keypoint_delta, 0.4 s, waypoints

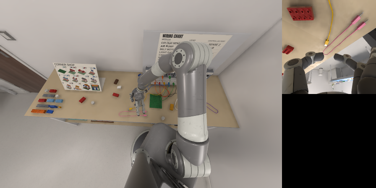R -68 812 334, -34 90 -28, 53 -7 -85, 28, tips 0 -27 158, 30 125 157, 0 24 160, -30 125 157. Base. Head 33 62. Camera 922, 0 88 47, 100 0 0

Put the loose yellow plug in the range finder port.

R467605483504501489504501500t500500500i500500500m500500500r500500500
